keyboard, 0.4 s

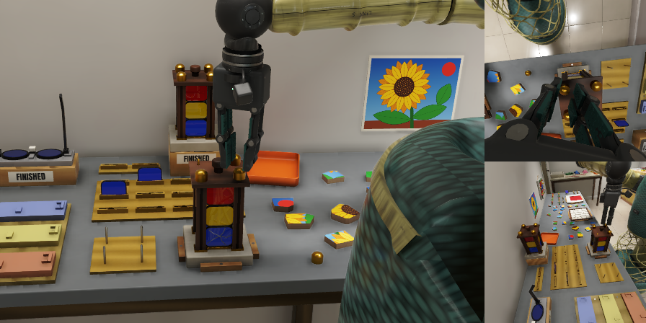R 10 428 1020, 0 100 0, -96 0 27, 25. Base. Camera 1426, 1 40 92, 100 -3 0

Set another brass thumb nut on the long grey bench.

> d1 f19 s1 e19
